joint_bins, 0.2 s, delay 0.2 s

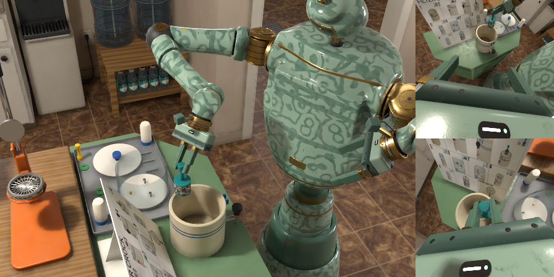R joints 102 55 -107 133 73 -84 -73, 458 -203 272, 62 5 -78, 8 -100 0, 21. L joints 58 78 -25 135 -86 82 -35, 333 200 440, 26 -70 -67, -94 -35 0, 110. Torso joints 445. Base. Camera 1227 512 1266, -59 -48 -65, -64 77 2

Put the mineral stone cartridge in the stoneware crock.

113 122 123 126 104 133 129 2 128 128 128 128 128 128 128 255 128 128 128 128
